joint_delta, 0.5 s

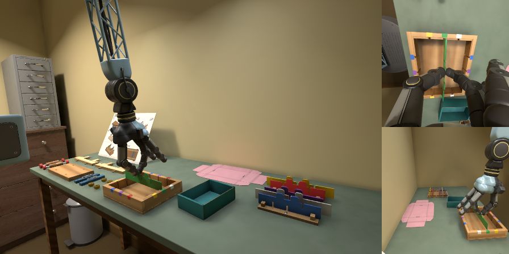R joints -4 33 -1 138 17 2 -9, 519 22 892, 13 1 -99, 99 -8 13, 0, tips 0 -11 175, 30 106 172, 0 9 178, -30 106 172. Torso joints 580. Base. Camera 47 -538 1122, 82 56 -13, 55 -83 -5

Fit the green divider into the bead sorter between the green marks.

R458512468498506491510500t500512494i500503498m500480490r500503498 B500500500
